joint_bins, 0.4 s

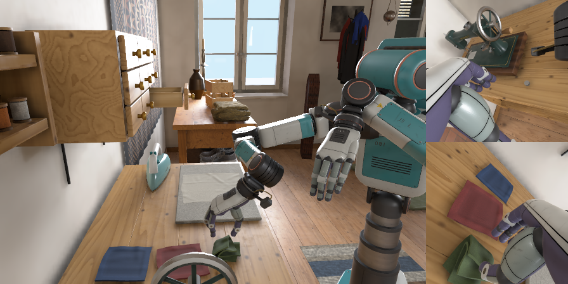R joints 77 49 -71 101 38 -102 90, 604 -313 74, -4 -7 -100, 66 -75 3, 42, tips 15 19 122, 21 76 123, 4 75 123, -12 76 119, -28 78 107. L joints 92 10 -61 107 51 -116 77, 515 -78 265, 0 0 -100, -100 0 0, 93, tips 15 10 122, 21 -103 119, 4 -105 123, -13 -106 119, -28 -102 98. Torso joints 289. Camera 1149 123 570, -72 -62 -31, -65 76 0

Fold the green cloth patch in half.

128 129 129 127 131 130 126 115 128 128 128 128 128 128 128 128 128 128 128 128 128 128 128 128 128 128 128 128 128 128 255 128 128 128 128 128 128 128 128 128 128 128 128 128 128 128 128
